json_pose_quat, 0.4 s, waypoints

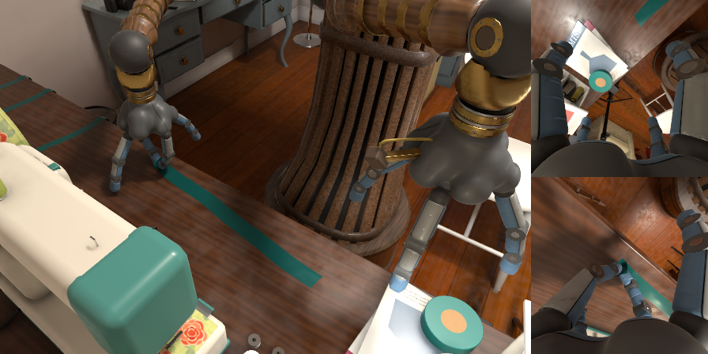R 624 -241 790, 0 0 -100, 9 100 0, 0, tips 0 -7 179, 123 0 173, 0 12 179, -124 0 172. L 629 373 983, 0 0 -100, 0 -100 0, 195, tips 0 110 179, 110 0 179, 0 -110 179, -110 0 179. Camera 1047 382 1409, -59 -42 -69, -58 81 0
{"right": {"position": [0.624, -0.241, 0.790], "rotation": [0.000, -0.043, -0.999, 0.000], "gripper": 0.000, "thumb": [0.000, -0.007, 0.179], "index": [0.123, 0.000, 0.173], "middle": [0.000, 0.012, 0.179], "ring": [-0.124, 0.000, 0.172]}, "left": {"position": [0.629, 0.373, 0.983], "rotation": [0.001, -1.000, 0.001, 0.001], "gripper": 0.195, "thumb": [0.000, 0.110, 0.179], "index": [0.110, 0.000, 0.179], "middle": [0.000, -0.110, 0.179], "ring": [-0.110, 0.000, 0.179]}}

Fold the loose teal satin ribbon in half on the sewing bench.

{"right": {"position": [0.619, -0.269, 0.825], "rotation": [0.000, -0.044, -0.999, 0.000], "thumb": [0.000, 0.021, 0.158], "index": [0.116, 0.000, 0.177], "middle": [0.000, -0.029, 0.147], "ring": [-0.117, 0.000, 0.177]}, "left": {"position": [0.628, 0.372, 0.983]}}
